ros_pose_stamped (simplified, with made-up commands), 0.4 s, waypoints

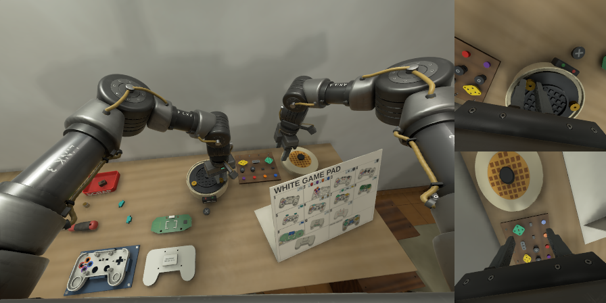R 636 -258 134, 0 0 -100, -99 -11 0, 64. L 542 4 77, 0 0 -100, -38 92 0, 19. Base. Camera 155 -29 699, 65 1 -76, -1 -100 -2
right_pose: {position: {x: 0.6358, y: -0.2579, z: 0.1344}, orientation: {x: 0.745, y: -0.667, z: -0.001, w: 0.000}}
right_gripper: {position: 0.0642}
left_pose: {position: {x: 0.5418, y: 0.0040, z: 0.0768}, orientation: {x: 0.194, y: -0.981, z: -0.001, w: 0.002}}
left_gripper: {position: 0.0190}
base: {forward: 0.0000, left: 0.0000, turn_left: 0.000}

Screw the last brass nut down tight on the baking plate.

right_pose: {position: {x: 0.6360, y: -0.2583, z: 0.1344}, orientation: {x: 0.744, y: -0.668, z: -0.001, w: -0.003}}
left_pose: {position: {x: 0.5415, y: 0.0038, z: 0.0769}, orientation: {x: -0.275, y: -0.961, z: -0.001, w: 0.001}}
left_gripper: {position: 0.0000}
base: {forward: 0.0002, left: -0.0012, turn_left: 0.000}
